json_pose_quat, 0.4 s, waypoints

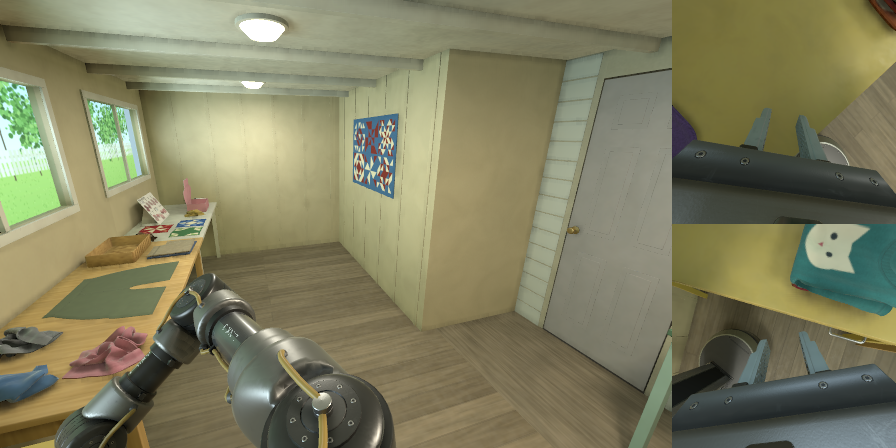R 500 -272 945, 28 33 -90, 77 -64 0, 42. L 474 207 921, 46 -27 -85, -50 -87 0, 36. Base. Head -86 17. Camera 52 -93 1630, 7 -95 -30, -100 -7 0
{"right": {"position": [0.500, -0.272, 0.945], "rotation": [0.092, -0.884, -0.412, -0.199], "gripper": 0.042}, "left": {"position": [0.474, 0.207, 0.921], "rotation": [0.072, 0.928, -0.249, 0.267], "gripper": 0.036}, "base": [0.000, 0.000, 0.000], "head": [-1.500, 0.301]}

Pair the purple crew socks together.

{"right": {"position": [0.503, -0.272, 0.944], "rotation": [0.093, -0.885, -0.412, -0.198]}, "left": {"position": [0.477, 0.207, 0.920], "rotation": [0.072, 0.929, -0.249, 0.265]}, "base": [0.016, 0.000, 0.065], "head": [-1.498, 0.302]}
